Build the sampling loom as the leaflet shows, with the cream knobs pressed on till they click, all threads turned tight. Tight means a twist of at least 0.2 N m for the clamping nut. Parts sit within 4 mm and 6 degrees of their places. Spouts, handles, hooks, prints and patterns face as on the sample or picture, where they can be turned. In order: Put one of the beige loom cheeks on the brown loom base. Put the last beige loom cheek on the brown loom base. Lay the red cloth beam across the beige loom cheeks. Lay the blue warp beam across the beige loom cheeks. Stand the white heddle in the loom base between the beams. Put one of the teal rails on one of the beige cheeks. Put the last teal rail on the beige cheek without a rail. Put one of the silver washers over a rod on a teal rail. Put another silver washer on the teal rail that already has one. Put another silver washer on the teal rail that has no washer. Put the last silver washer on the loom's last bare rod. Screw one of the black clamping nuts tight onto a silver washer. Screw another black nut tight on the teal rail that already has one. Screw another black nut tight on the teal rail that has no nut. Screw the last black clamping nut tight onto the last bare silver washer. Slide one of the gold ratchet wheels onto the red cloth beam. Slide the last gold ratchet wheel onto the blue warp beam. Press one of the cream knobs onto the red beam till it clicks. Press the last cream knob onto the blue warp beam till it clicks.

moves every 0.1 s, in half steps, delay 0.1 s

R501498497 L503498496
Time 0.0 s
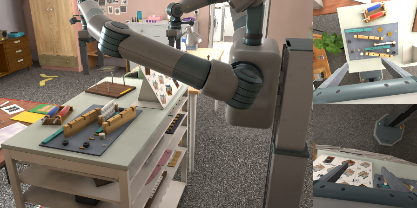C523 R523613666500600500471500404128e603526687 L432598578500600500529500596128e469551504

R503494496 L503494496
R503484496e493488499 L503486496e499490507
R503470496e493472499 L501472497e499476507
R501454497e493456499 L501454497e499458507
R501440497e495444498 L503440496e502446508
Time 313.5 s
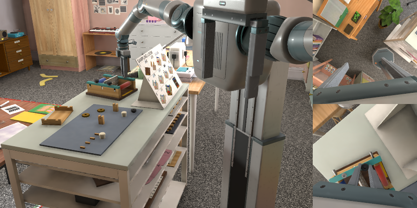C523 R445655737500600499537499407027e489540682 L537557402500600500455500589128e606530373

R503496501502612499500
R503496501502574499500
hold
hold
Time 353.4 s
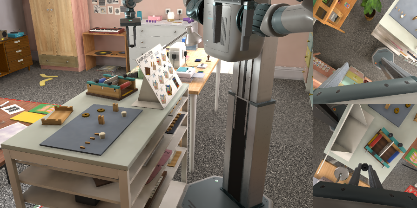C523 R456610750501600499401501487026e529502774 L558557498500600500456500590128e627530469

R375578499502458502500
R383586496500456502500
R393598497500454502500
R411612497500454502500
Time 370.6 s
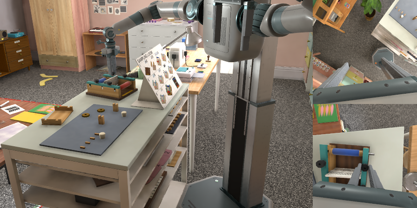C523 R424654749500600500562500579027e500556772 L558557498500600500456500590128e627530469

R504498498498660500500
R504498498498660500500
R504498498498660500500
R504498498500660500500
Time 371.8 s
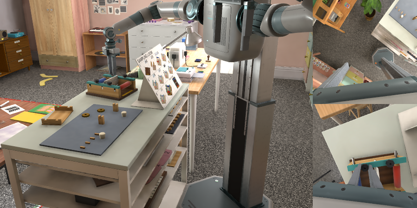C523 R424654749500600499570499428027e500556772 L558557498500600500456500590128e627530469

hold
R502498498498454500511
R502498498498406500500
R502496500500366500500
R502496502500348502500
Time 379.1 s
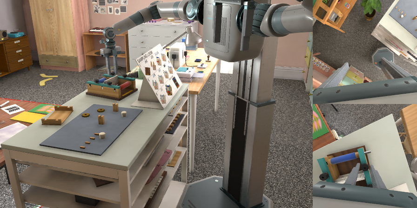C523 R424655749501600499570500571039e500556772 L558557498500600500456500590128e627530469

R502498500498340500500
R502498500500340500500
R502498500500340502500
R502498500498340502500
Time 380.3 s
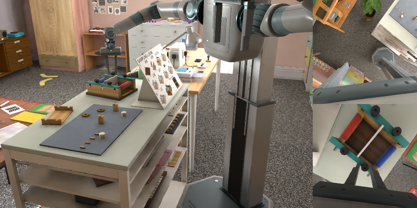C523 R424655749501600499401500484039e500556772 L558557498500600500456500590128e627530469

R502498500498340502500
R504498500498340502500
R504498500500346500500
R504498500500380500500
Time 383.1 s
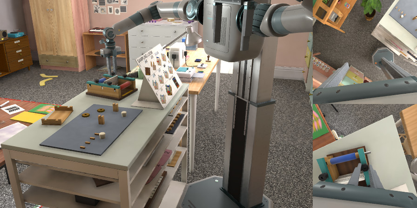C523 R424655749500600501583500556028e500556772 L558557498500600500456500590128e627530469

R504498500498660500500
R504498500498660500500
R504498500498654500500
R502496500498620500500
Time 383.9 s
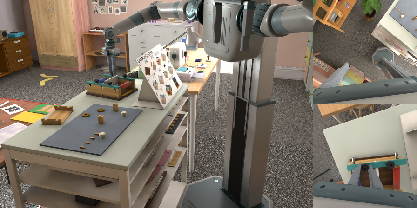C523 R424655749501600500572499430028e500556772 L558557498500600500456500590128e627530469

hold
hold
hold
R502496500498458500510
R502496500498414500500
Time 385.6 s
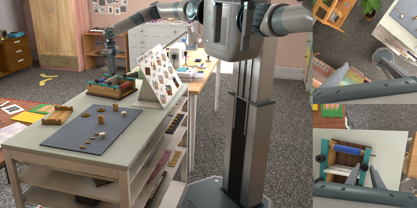C523 R424655749501600499534501594038e500557772 L558557498500600500456500590128e627530469

R504498500500496500500
R504496500500550500500
R504498500500588500500
R504498500500602500500
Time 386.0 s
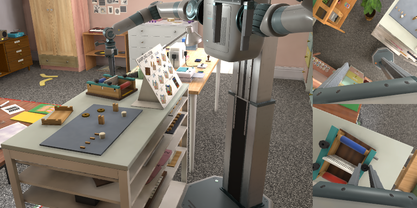C523 R424655749500600499515501599028e500556772 L558557498500600500456500590128e627530469

R504500500500592500500
R504500500500574500500
R504502500500556498500
R504502500500548498500
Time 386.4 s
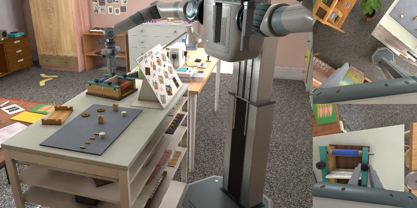C523 R424655749500600499560501580028e500556772 L558557498500600500456500590128e627530469

R504502500500544498500
R504502500500544498500
R504502500500544498500
R504502500500542498500
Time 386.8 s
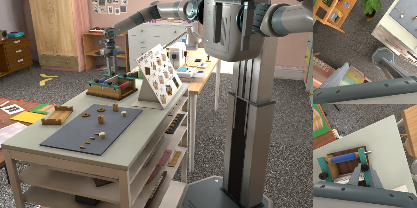C523 R424655749500600499577501563028e500556772 L558557498500600500456500590128e627530469

R504502500500534498500
R504502500500526498500
R502498500500498500500
R502498500500490500500
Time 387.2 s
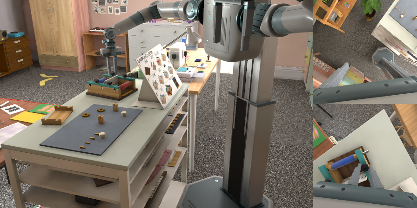C523 R424655749500600499588501548028e500556772 L558557498500600500456500590128e627530469

hold
hold
hold
R502500500500510500500
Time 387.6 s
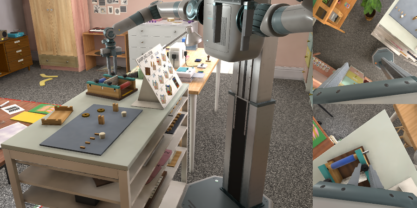C523 R424655749500600499586501550028e500556772 L558557498500600500456500590128e627530469

R502500500500522500500
R502500500500526500500
hold
hold
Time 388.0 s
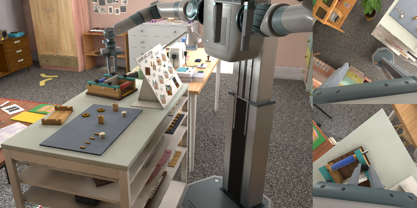C523 R424655749500600499589501545028e500556772 L558557498500600500456500590128e627530469

hold
hold
hold
hold
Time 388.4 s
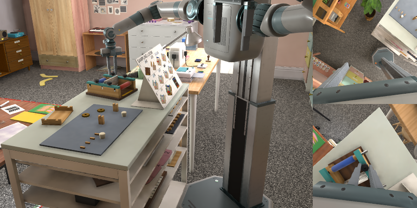C523 R424655749500600499591501541028e500556772 L558557498500600500456500590128e627530469

R502498500500500500500
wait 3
R502498500500500500511
hold
hold
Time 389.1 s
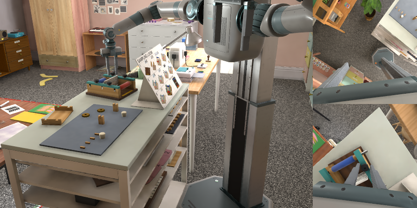C523 R424655749500600499591501541039e500556772 L558557498500600500456500590128e627530469

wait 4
R504496502
hold
hold
R504498500
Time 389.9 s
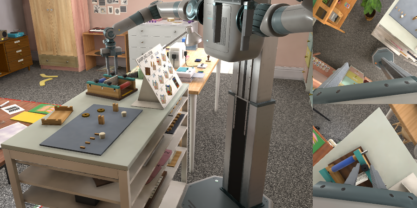C523 R424655749500600499591501541039e500556772 L558557498500600500456500590128e627530469

hold
hold
R502482500
R502464500
R502432500
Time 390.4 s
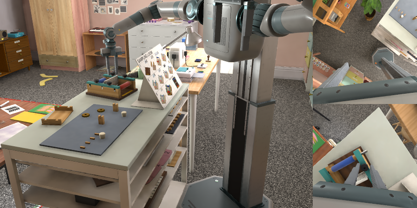C523 R424654749500600499591501541039e500555772 L558557498500600500456500590128e627530469

R502410500
R502394500
R504392498
R504406500
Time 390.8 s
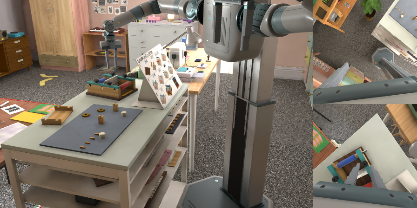C523 R424642749500600499591501541039e501548773 L558557498500600500456500590128e627530469

R504426500
R504454500
hold
R502490500
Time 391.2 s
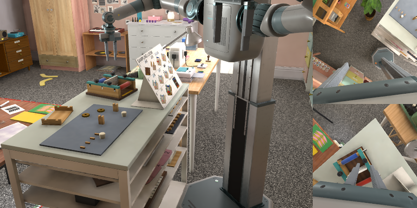C523 R424631749500600499591501541039e503540774 L558557498500600500456500590128e627530469

hold
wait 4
R504498502
hold
R504498503500502500500
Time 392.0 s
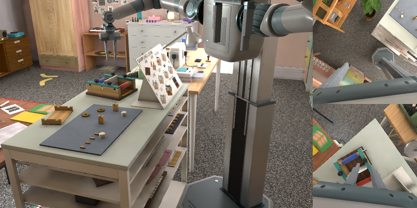C523 R424630749500600499591501541039e503540774 L558557498500600500456500590128e627530469

R504498503e502508502
R505498505e504514503
R505498505e504514503
R505498505e504514503
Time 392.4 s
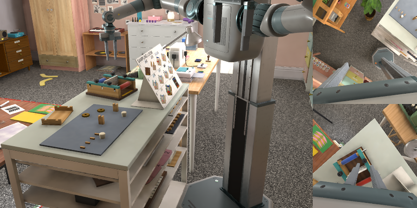C523 R424630750500600499592501540039e503540774 L558557498500600500456500590128e627530469

R507498505500502500500e504510503
Re504512503
R506498503
R506498503e504510503
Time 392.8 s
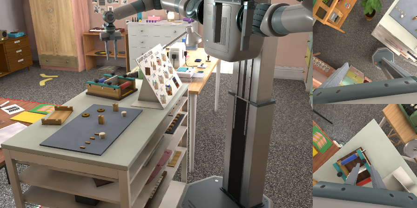C523 R425630750500600499592501540039e504542775 L558557498500600500456500590128e627530469

R506498503500502500500e502514504
R504500503e504516503
R504500502e502516504
Re500514502
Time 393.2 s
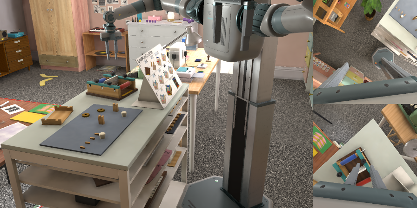C523 R425630751500600499592501539039e505543775 L558557498500600500456500590128e627530469

hold
hold
R504500500e500514500 Le498500498
R504500498e500514500
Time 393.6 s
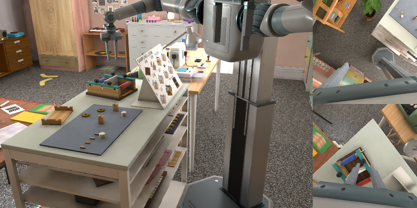C523 R425631751500600499592501539039e505544775 L558557498500600500456500590128e627530469

R502500496e496516500
Re496514498
R500498496 Le502494502
R500498496e496514498 Le502494500
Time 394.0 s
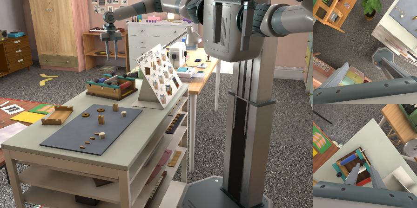C523 R425631751500600499592501539039e505546776 L558557498500600500456500590128e627530469

R499496494
R499496494
R499496494
R500496496
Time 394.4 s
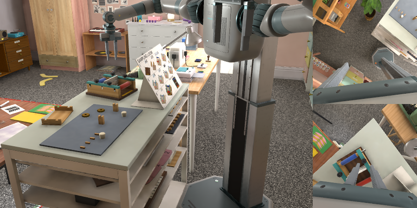C523 R425631750500600499592501539039e505547775 L558557498500600500456500590128e628529469

R500496496
hold
R502496498500498500500
R502496498
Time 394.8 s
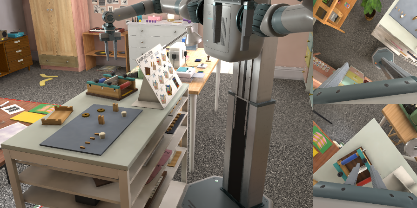C523 R424631749500600499592501539039e505548775 L558557498500600500456500590128e628529469

hold
hold
hold
R497500478502498502500
R493504455507498505500
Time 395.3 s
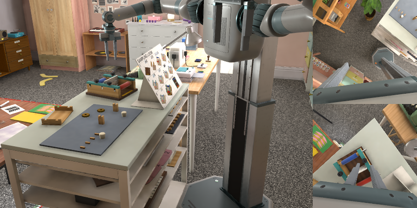C523 R424630749500600499592501540039e505548775 L558557498500600500456500590128e628529469

R486510419511494509500
R481516393515492510516
R477518372518490512500
R473520360520490514500
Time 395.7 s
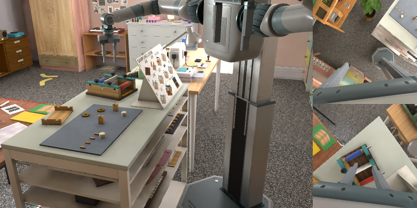C523 R422632738496600504591502542055e501549773 L558557498500600500456500590128e628529469

R473520354522490514500
R472520352522490514500
R472518350522490514500
R472518350520488516500e402542403
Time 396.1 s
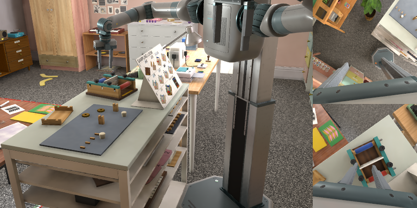C523 R417636716489598515588503547055e489555764 L558557498500600500456500590128e628529469

R472518350520488516500
R472518352520488516500
R472518352522490515500
R472518352522490515500
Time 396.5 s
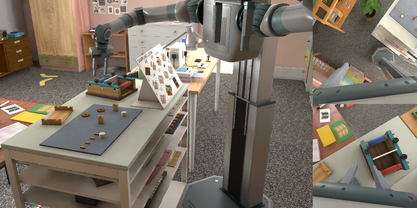C523 R413639693480595525585504553055e474562750 L558557498500600500456500590128e628529469

R472518350522490514500
R472518350522488514500e425538346
R472518350522488514500e432532337
R472518352522488515500
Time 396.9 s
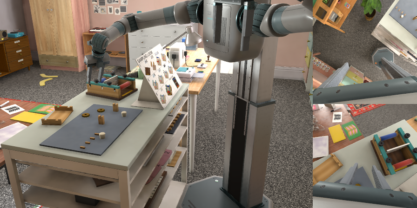C523 R408642671472590534582503558055e461569728 L558557498500600500456500590128e628529469

R472520352520488516500
R475528356520488516500
R476548366522488517500
R478570382524486517500
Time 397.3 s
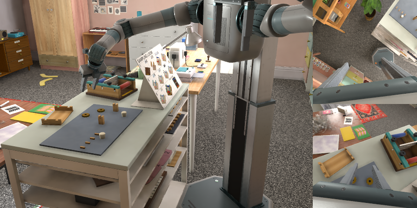C523 R404646648463583542578502563055e453573703 L558557498500600500456500590128e628529469

R481588412524488517500
R487594443522488515500
R492582471516490512500
R497566490
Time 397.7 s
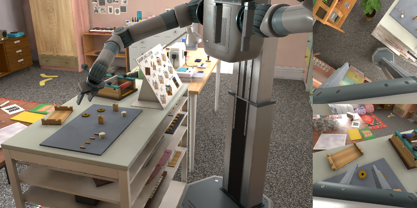C523 R401658634454574550574500567055e453582681 L558558497500600500456500590128e628530469

R498544500505496505500
R500528502
R500514502
hold
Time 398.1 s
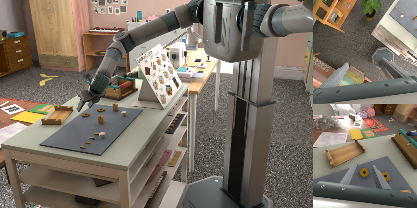C523 R400666633451571551572500569055e455587675 L558557498500600500456500590128e628529469

hold
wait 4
R501500506
R499500506
hold
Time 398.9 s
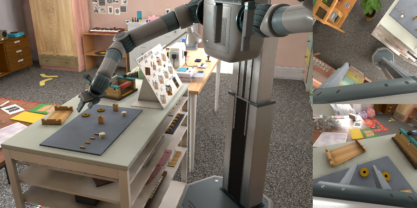C523 R400666633451570551572500569055e455588675 L558558498500600500456500590128e628530469

hold
hold
hold
R504512502
R508526501
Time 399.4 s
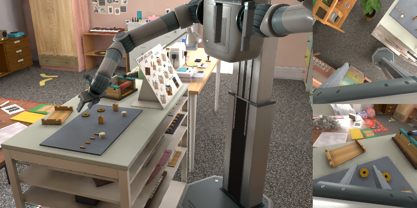C523 R400666633451570551572500569055e455588675 L558558498500600500456500590128e628530469

R508538501
R506538501
R502532502
R502522502
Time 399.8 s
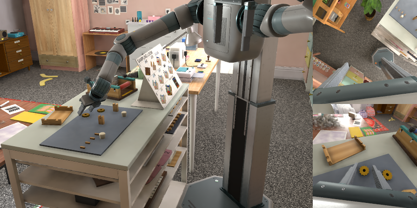C523 R401672633451570551572500569055e456590674 L558558498500600500456500590128e628530469

hold
R502506502
hold
R500500502500500500460
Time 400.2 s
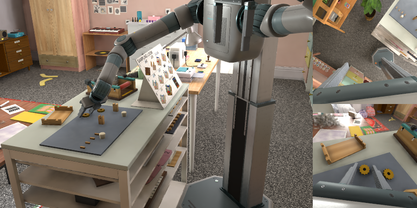C523 R401674633451570551572500569055e457592674 L558557498500600500456500590128e628530469

R500500502500500498460
R500500502500500498460
R500500502498500498490
R500500502498500500490
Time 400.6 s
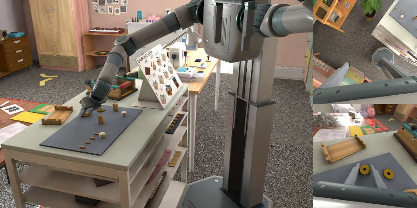C523 R401674633451571551572500569040e457592673 L558558498500600500456500590128e628529469

R500500502498500500490
hold
R500500502500500500500
hold
hold
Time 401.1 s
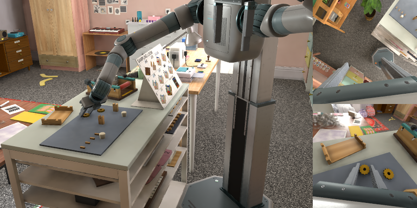C523 R401674633451571551573500569040e457592673 L558558498500600500456500590128e628529469

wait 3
R502482502496502498500
R504462503492506497500
R507440511483514494500e482460536
R517428524475522489500
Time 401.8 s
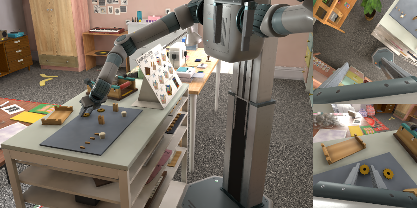C523 R401672633452572551573501568040e457591674 L558558498500600500456500590128e628530469

R528428545468528486500
R540436566464530484500
R549446591464530484500
R557454608464530484500
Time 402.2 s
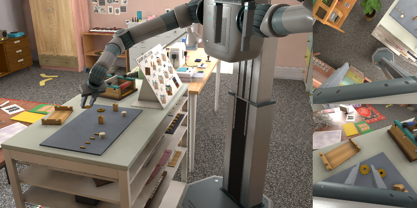C523 R404662638462581545581505559040e454584686 L558558498500600500456499590128e628530469

R563464619464532484500
R565470623464532484500
R565474623464534482500
R565472623462534482500
